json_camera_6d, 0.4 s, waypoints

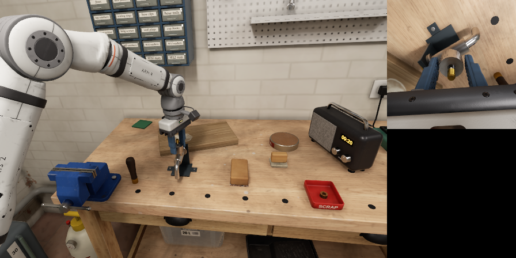R -54 63 798, 6 88 48, -57 43 -70, 40. Camera 550, -6 -88 -48
{"arm": {"position": [-0.054, 0.063, 0.798], "rotation": [0.818, 0.230, -0.527, -0.572, 0.426, -0.701], "gripper": 0.040}}

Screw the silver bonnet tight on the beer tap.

{"arm": {"position": [-0.054, 0.063, 0.798], "rotation": [0.996, -0.088, 0.029, 0.068, 0.475, -0.877], "gripper": 0.023}}
